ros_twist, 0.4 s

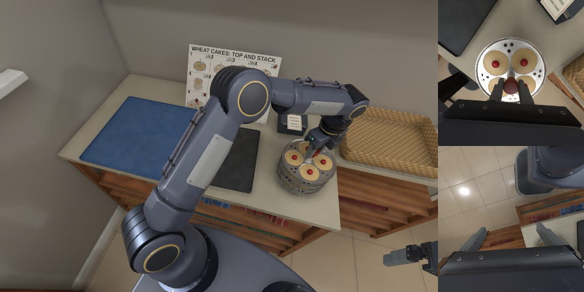R 243 -315 266, 0 0 -100, 0 100 0, 110. L 526 -80 172, 0 0 -100, 78 -62 0, 30. Base. Head 27 54. Camera 37 32 739, 52 27 -81, 45 -89 0

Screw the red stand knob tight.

right_twist: {linear: {x: 0.000, y: 0.000, z: 0.000}, angular: {x: 0.00, y: 0.00, z: 0.00}}
right_gripper: {position: 0.110}
left_twist: {linear: {x: 0.000, y: 0.000, z: -0.004}, angular: {x: 0.00, y: 0.00, z: -0.88}}
left_gripper: {position: 0.020}
cmd_vel: {linear: {x: 0.000, y: 0.000}, angular: {z: 0.000}}
head: {pan: 0.00, tilt: 0.00}
